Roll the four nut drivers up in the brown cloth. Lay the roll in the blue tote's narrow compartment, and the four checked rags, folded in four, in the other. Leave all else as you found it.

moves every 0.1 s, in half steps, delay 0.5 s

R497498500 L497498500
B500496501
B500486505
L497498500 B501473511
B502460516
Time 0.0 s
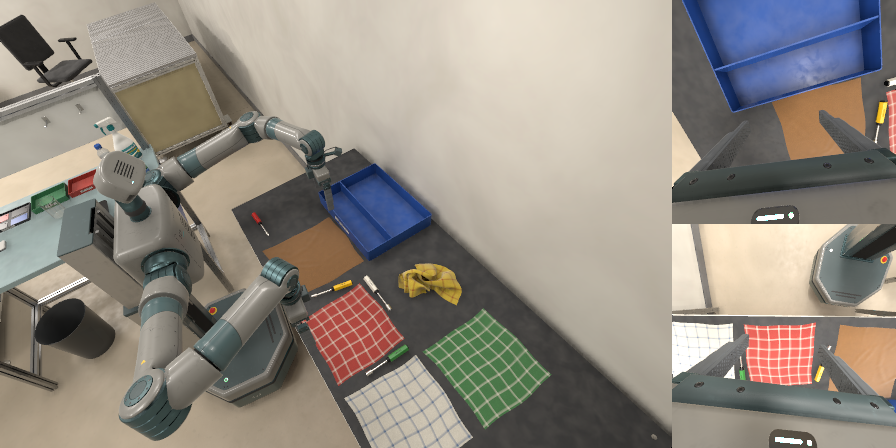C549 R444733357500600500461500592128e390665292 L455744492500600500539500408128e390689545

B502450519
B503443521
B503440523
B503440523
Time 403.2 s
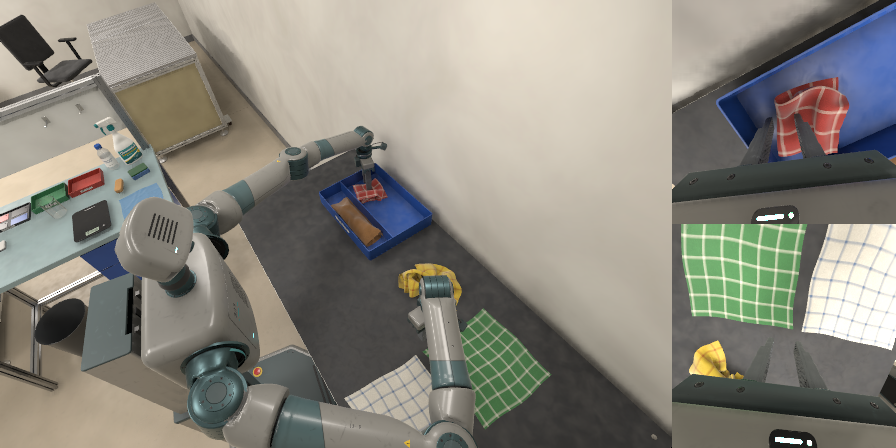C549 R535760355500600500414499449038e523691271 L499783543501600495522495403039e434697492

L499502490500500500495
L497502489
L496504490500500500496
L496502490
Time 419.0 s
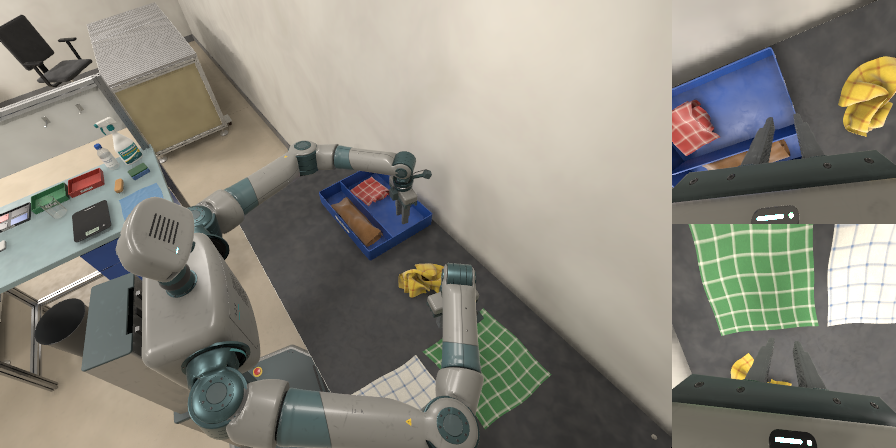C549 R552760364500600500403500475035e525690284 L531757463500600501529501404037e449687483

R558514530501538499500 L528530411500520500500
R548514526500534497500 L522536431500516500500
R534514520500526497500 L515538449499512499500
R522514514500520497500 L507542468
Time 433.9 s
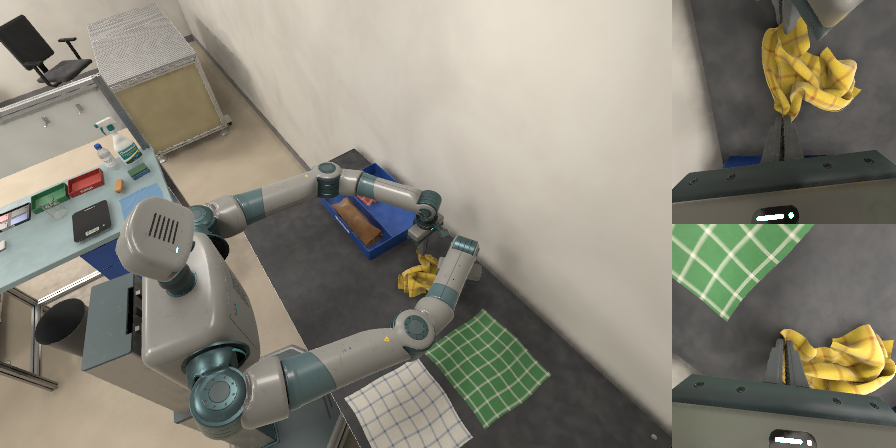C549 R565784400500600501406499534004e515702332 L545773438500600500422500437003e464694464

hold
R493498496499498501500 L499496499
R494490494499496501500 L499492499
R497478491499492499500 L497488497500502500500
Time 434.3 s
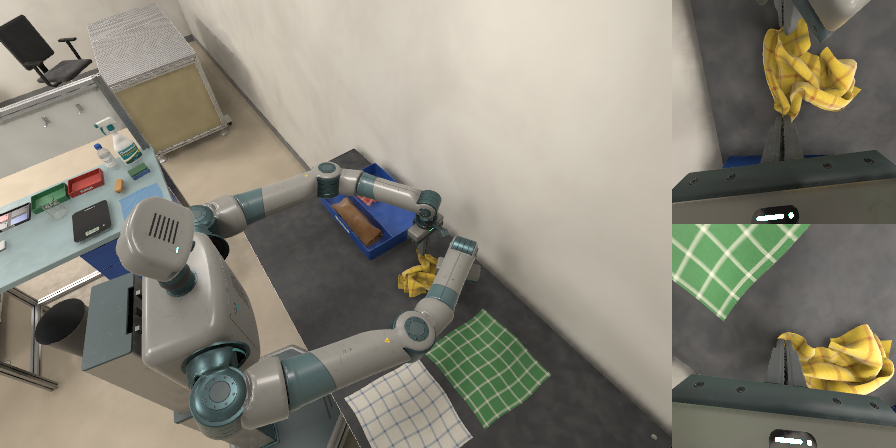C549 R564784400499600501406499534002e515702331 L545773438500600500422500437003e464694464

R500466489500488497500 L497484497
R500460489500486497500 L494480497
R497458489499482499500 L494478497500502500500
R499448487499476499500 L493470496500504500500
R496438484500468500500 L489462494500506500500
R493434482500462500500 L485456493500508500500
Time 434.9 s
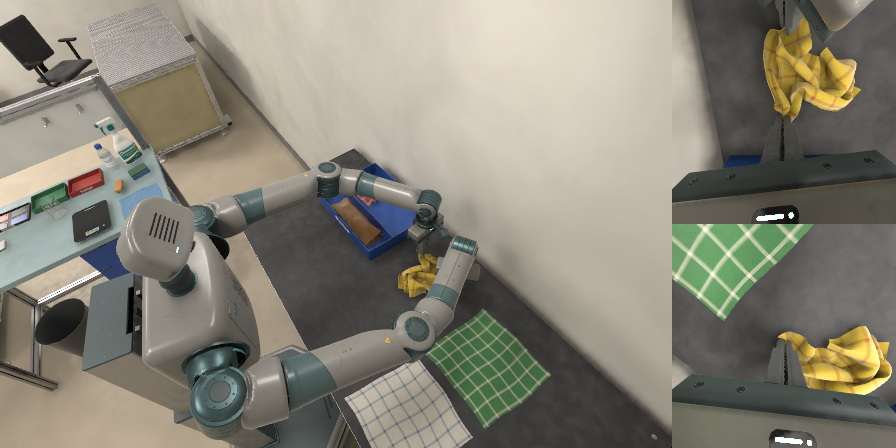C549 R564783400499600501405499532002e516701329 L545772438500600500422500438003e464693464

R489434480500458500500 L479452490500508500500
R486436480500458500500 L476450487500508500500
R483438480499458501500 L472446486500508500500
R479434479499458501500e513464473 L469444485e493470515
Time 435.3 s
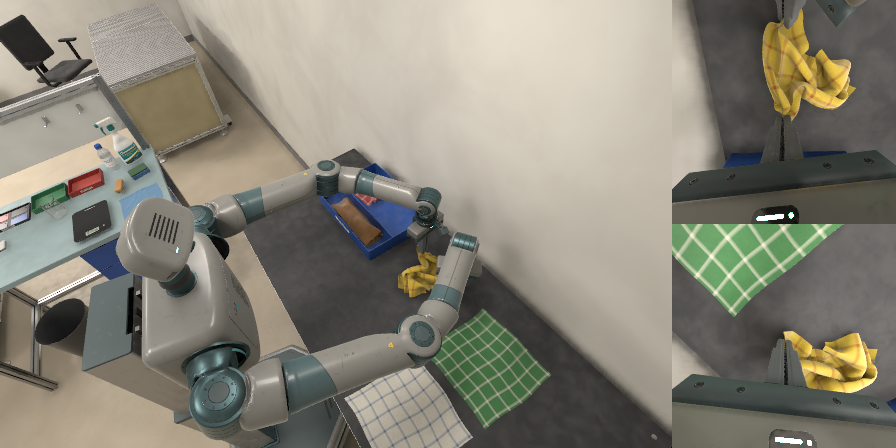C549 R564775398501600500402501520002e519697325 L544768437500600500421500439003e464691466

R478430477499460501500 L466440483499506501500
R473426476500464500500 L463434483499506501500
R472420474501466501500 L462430481499506501500
R468418473501470501500 L462428481
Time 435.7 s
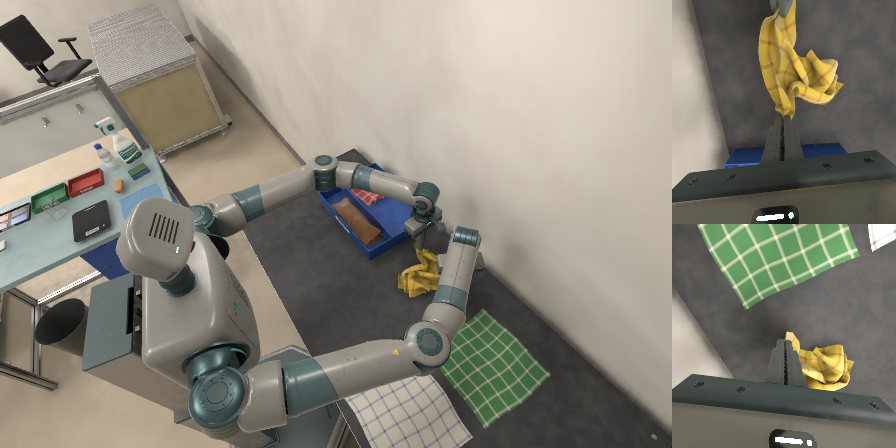C549 R563764395501600500400501496002e522692319 L541760435500600500418500443003e462688469

R465418470499472501500 L461428480501504501500
R461420468499474501500 L458428480
R459420470499476501500 L456426478501504501500
R455422468499480501500e505460465 L451428475e493464513
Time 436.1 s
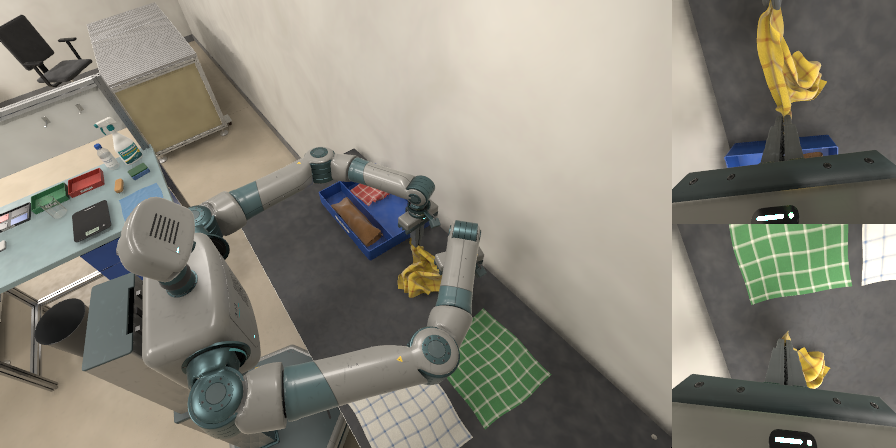C549 R559753391501600500404501473002e524686312 L536750433500600500416500446003e459682473

R452426468499484501500 L449430474
R449432465 L448436473499502501500
R448438467 L447440471
R447444465e500456463 L445446470
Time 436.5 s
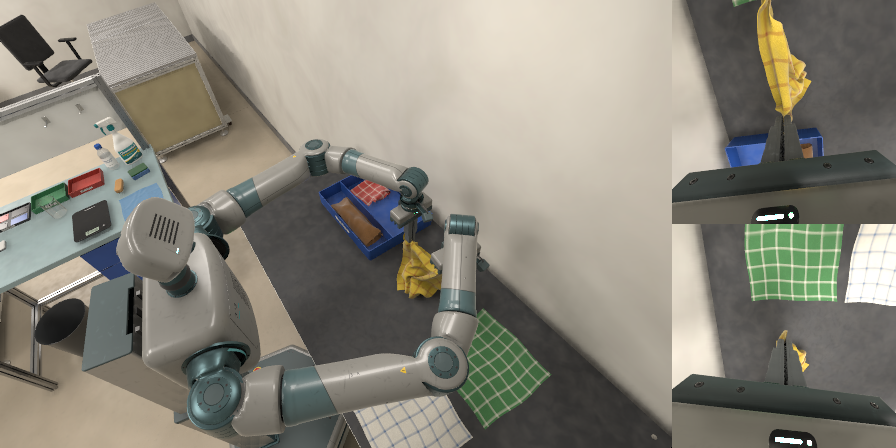C549 R554739387501600501410501457002e526680305 L529738430500600501415501447003e457676476

R444450465e499448462 L442450470
R441454465 L440454467
R440460464 L440458467
R449468468 L448466470e496474501
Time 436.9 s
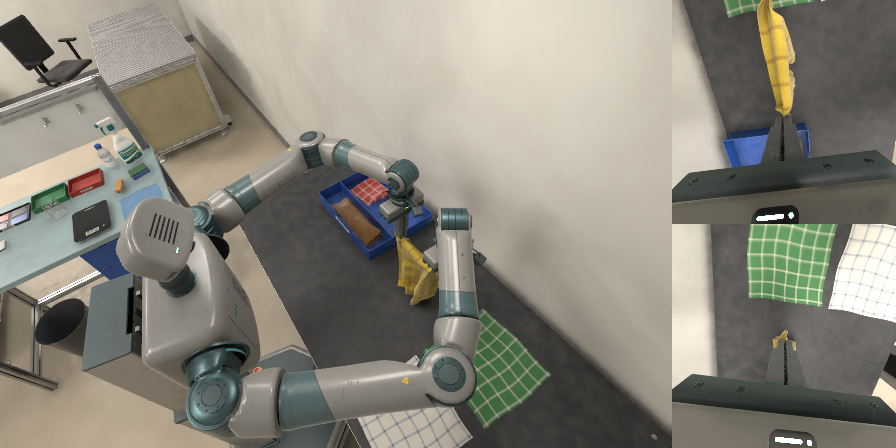C549 R546726381501600500414501450002e527673298 L521726425500600500414501449003e455670478

R461476477 L459476478e493470504
R478488486 L476486487e496474501
R489494494
R494498497500498500500 L496498499
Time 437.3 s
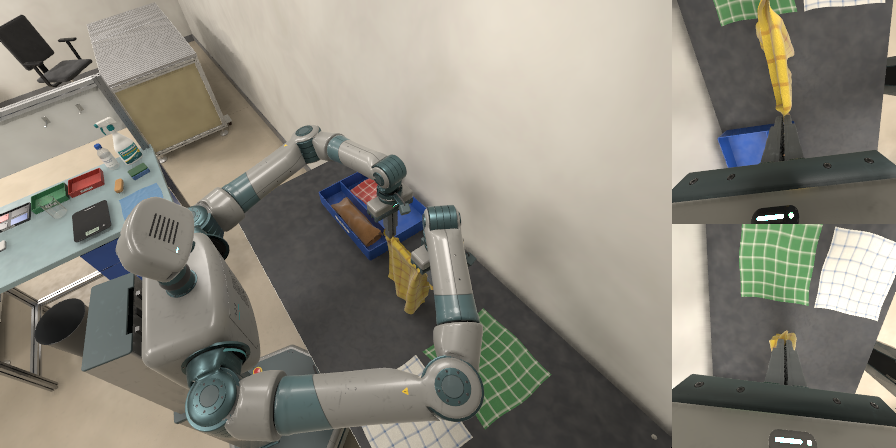C549 R536718375501600500414501449002e527666291 L511718420500600500414500449003e453666480

L497500500
hold
R499498499500500500500
hold
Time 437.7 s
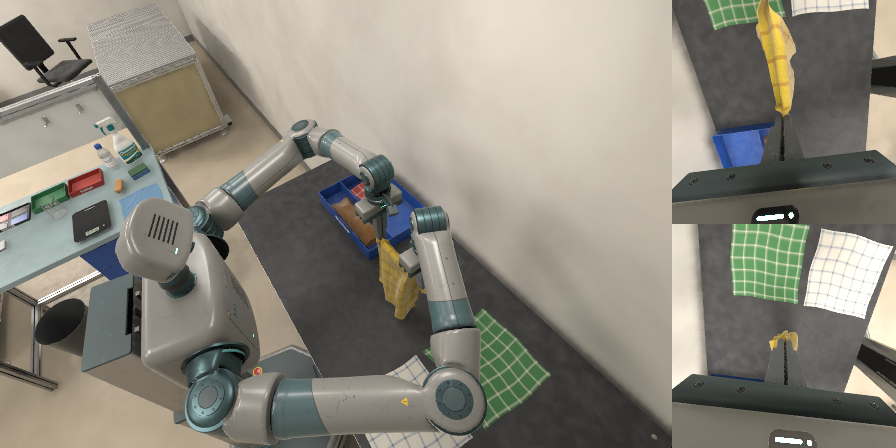C549 R531714372501600500414501450002e526664288 L505714416500600500414500449003e452661480

hold
L496498501
hold
hold
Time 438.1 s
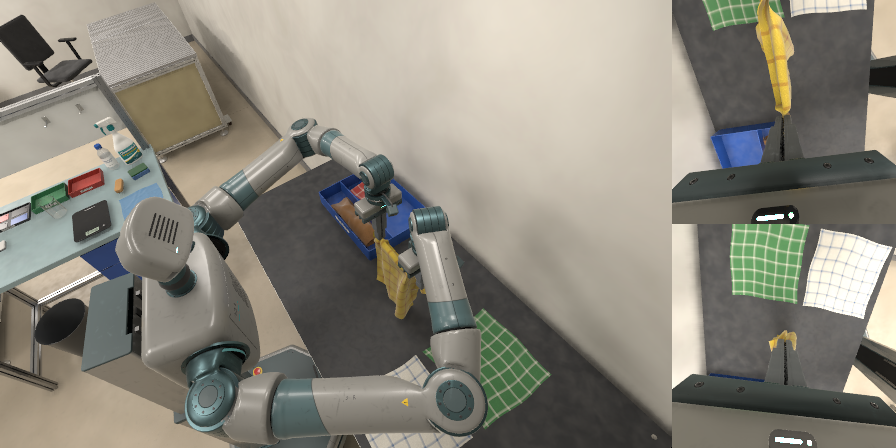C549 R530714372501600500414501449002e526664288 L505714416500600500414500449003e452661480

hold
hold
hold
hold
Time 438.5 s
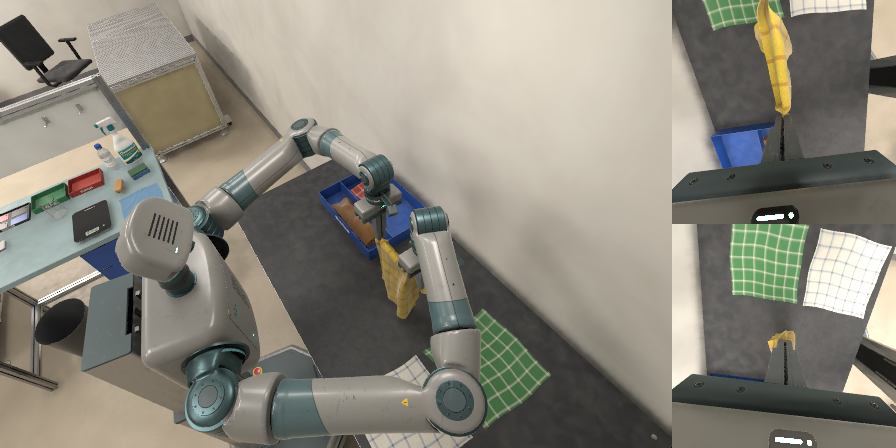C549 R531714372500600500414500449002e526664288 L505714416500600500414500449003e452661481

hold
hold
hold
hold
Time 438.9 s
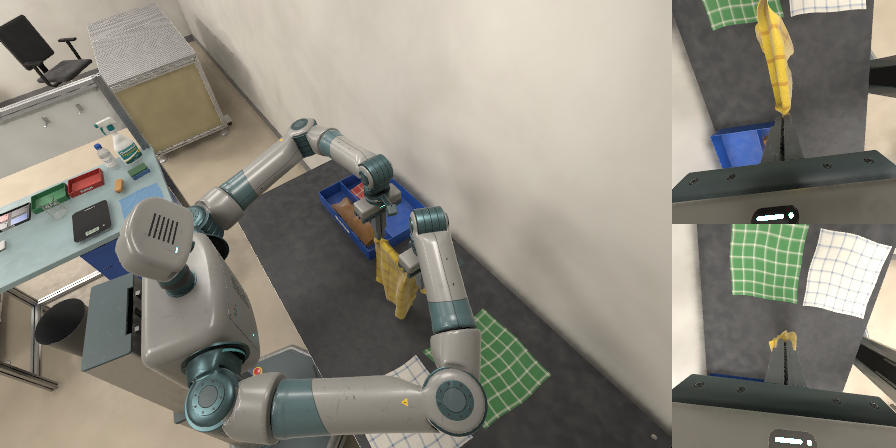C549 R530714372500600500414500449002e526664288 L505714416500600500414500449003e452661481

hold
hold
hold
hold
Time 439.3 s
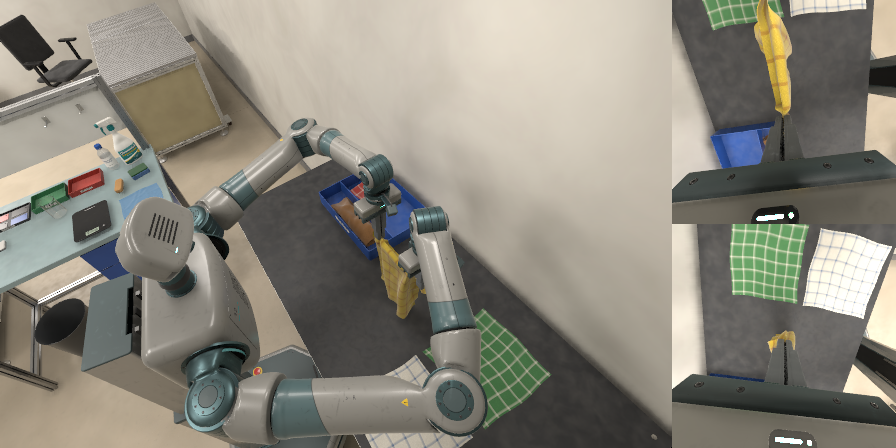C549 R530714372500600500414500449002e526664288 L505714416500600500414500449003e452661481

hold
hold
hold
hold
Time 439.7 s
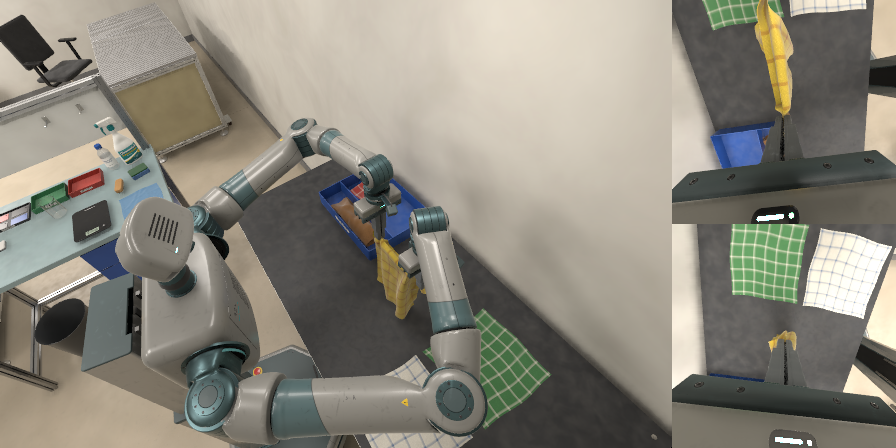C549 R531714372500600500414500449002e526664288 L505714416500600500414500449003e452661481

hold
hold
hold
hold
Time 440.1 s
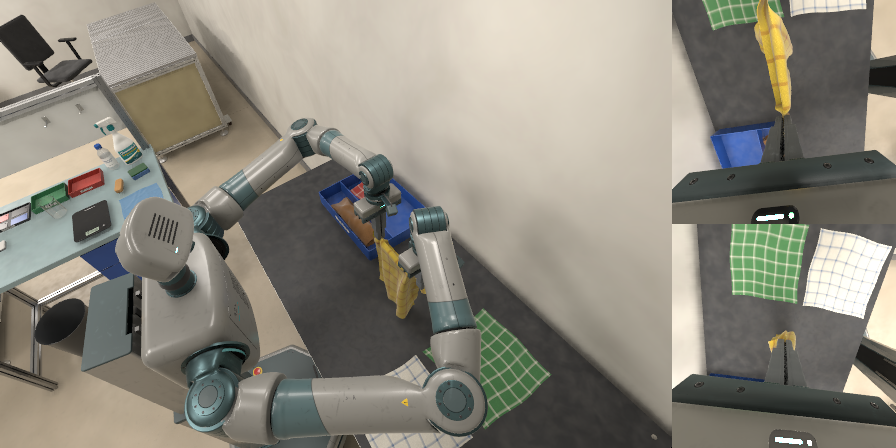C549 R531714372500600500414500449002e526664288 L505714416500600500414500449003e452661481

hold
hold
hold
hold
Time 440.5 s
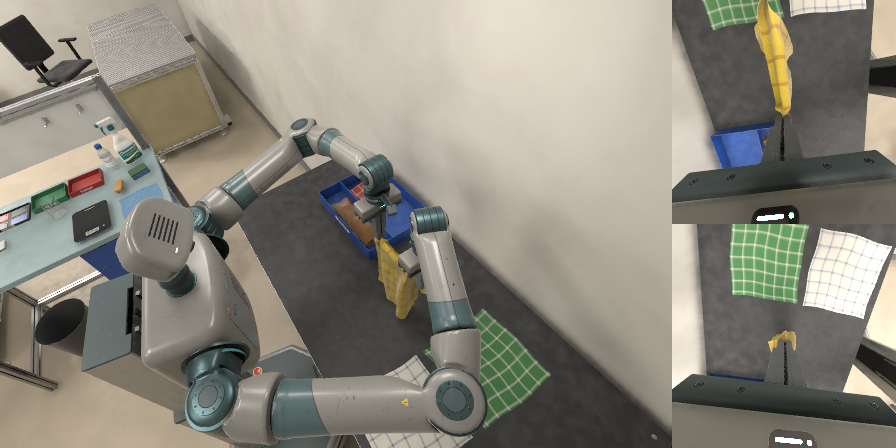C549 R531714372500600500414500449002e526664288 L505714416500600500414500449003e452661481

R495498486 L496498487
R492498469e497488475 L492498472
R486498446e494478448 L488498448
R482498430e491478433 L482496430
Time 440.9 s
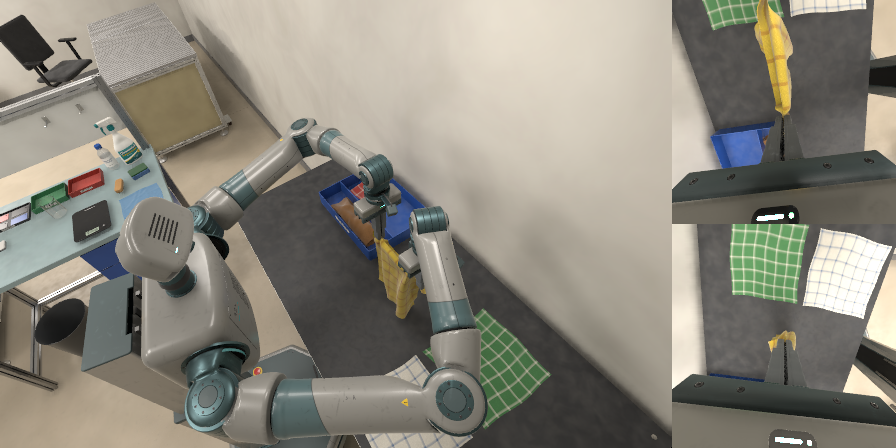C549 R531714372500600500414500449003e526664288 L505714416500600500414500449003e452661481

R477498422 L477498422
R471498422 L473498420
R467498426 L467498426
R465500433 L464500432
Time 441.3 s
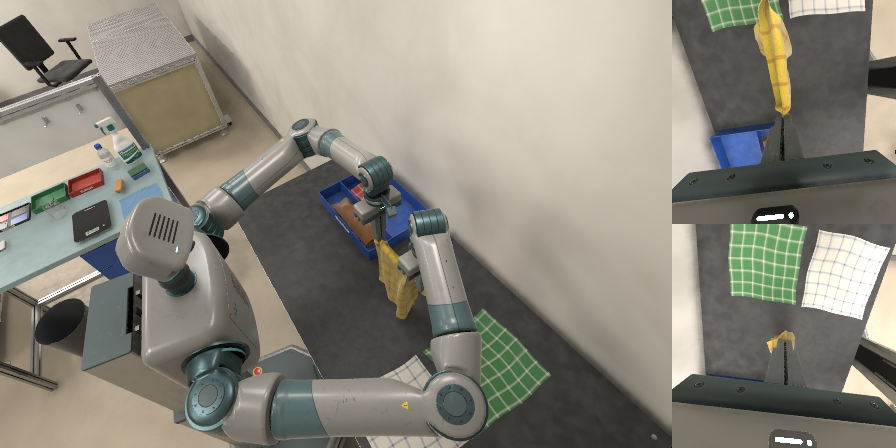C549 R530715368501600500414501449003e526662284 L504714412500600500414500449003e454661479

R467504446 L465504447
R469508457 L469510460
R472516469 L473516470
R478522477 L476522479
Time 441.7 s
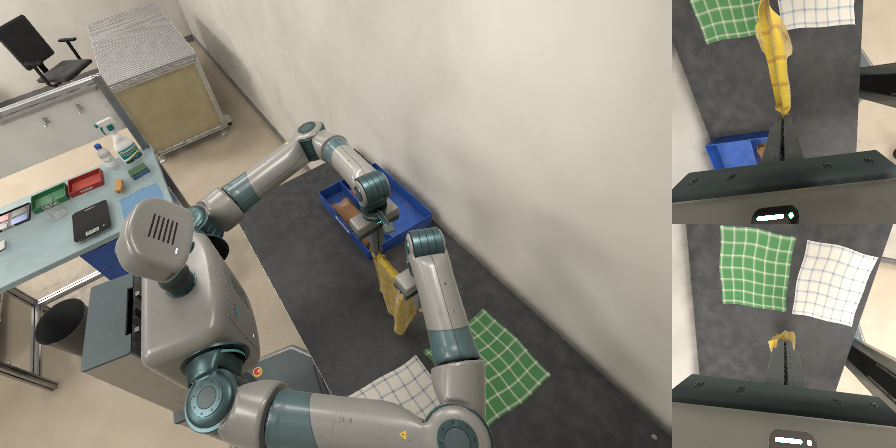C549 R526715355501600501414501449002e524661271 L501714399500600500414500449003e460660472

R482528490 L482526490
R486530503 L484530501
R487528515 L487528515
R487524524 L487526524
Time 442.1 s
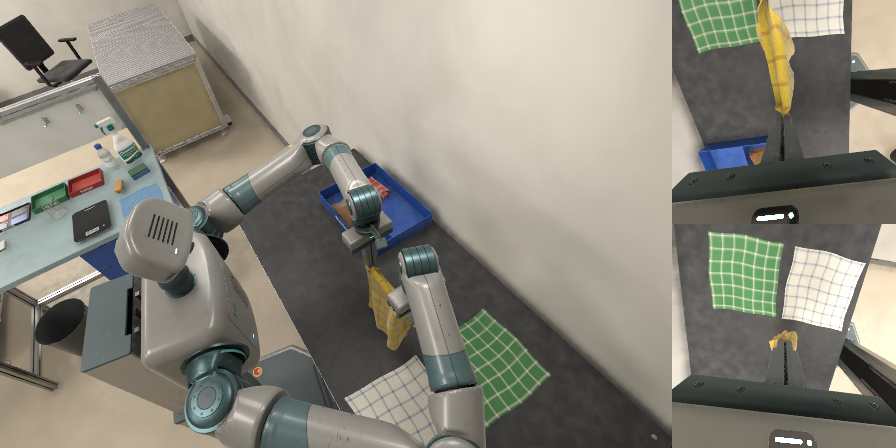C549 R521716346501600501414501449002e522663262 L496716391500600500414500449003e463660468

R486522528 L487522530
R484520530 L484522530
R485518531 L484518532
R487516532 L485516534
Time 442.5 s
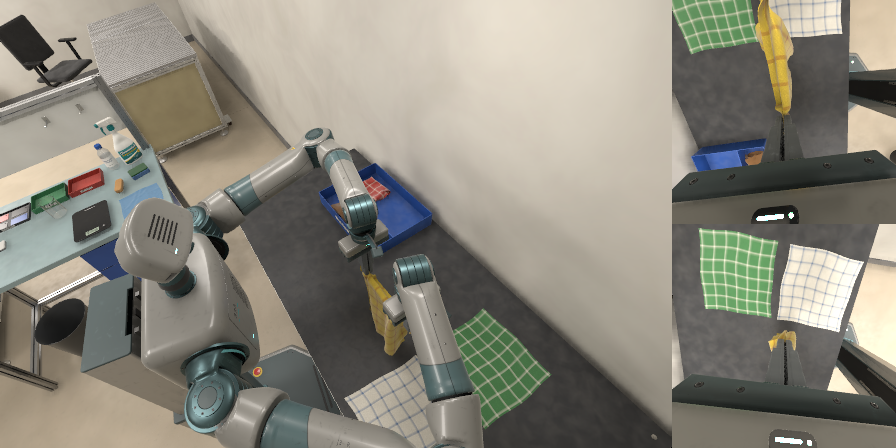C549 R518721345500600500414500449002e522666262 L493721390500600500414500449003e463664468

R488514534e508502534 L487514535
R488514534 L487514535
R490510535 L487512535e476506527
R490508535 L488510537
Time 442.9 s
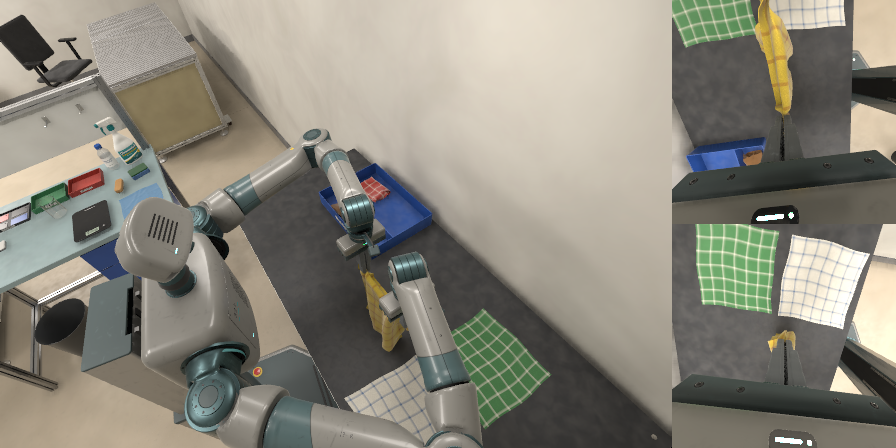C549 R516725350500600500414500449002e524668267 L491725395500600500414500449003e460667473

R490508535 L490508535
R490510532 L491508534
R493506524 L493506524
hold
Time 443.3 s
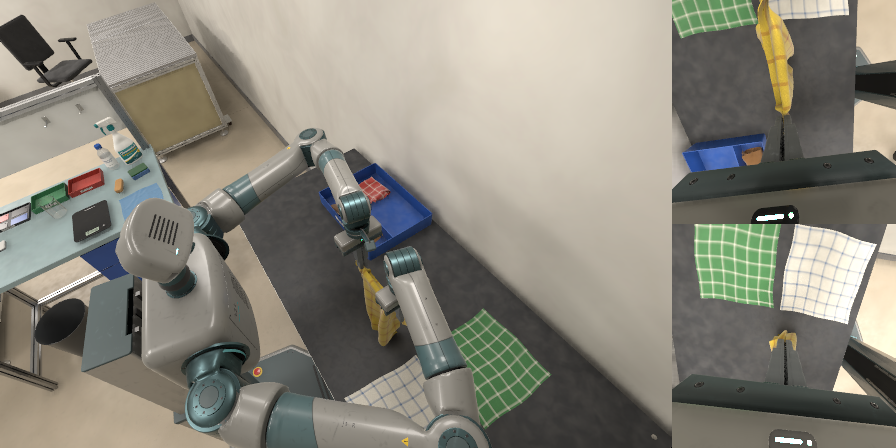C549 R515728356500600500414500449002e525668273 L489727401500600500414500449003e456669478

hold
hold
hold
hold
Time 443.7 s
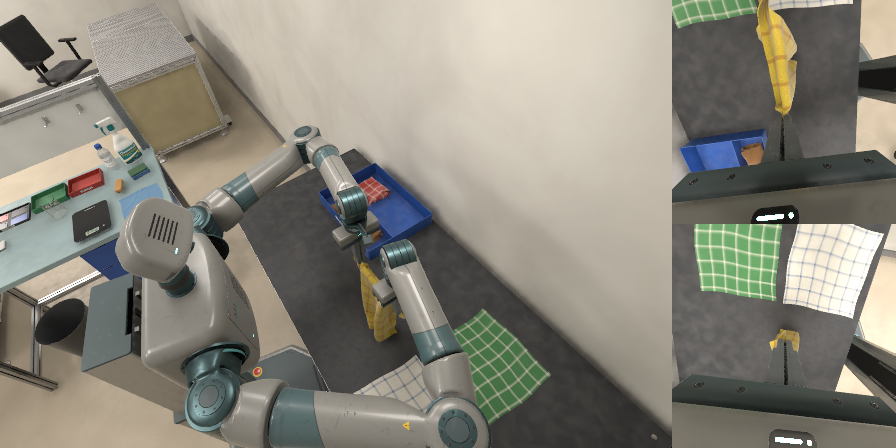C549 R513730362500600500414500449002e526669278 L488729407500600500414500449003e451669482

R500500500
hold
hold
hold
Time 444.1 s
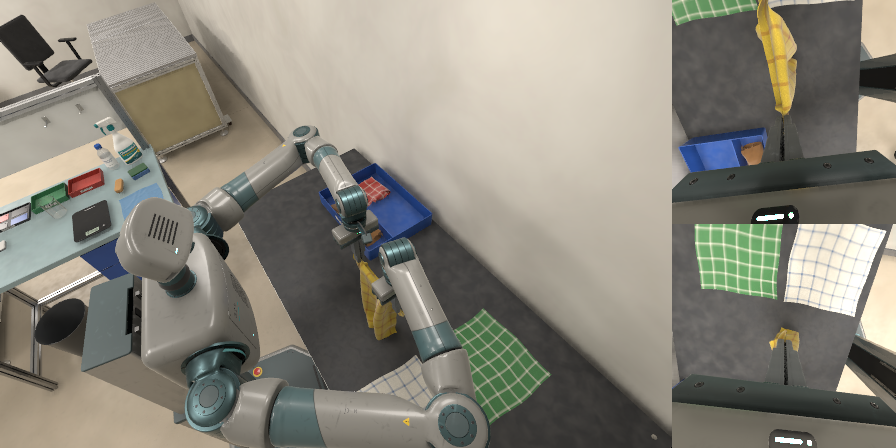C549 R513730362500600500414501449002e526669279 L488729407500600500414500449003e451670482

hold
R494500511 L494500511
R491504525 L490502524
R490506535 L488504534
R487504538 L488506539
R488504537 L490504538
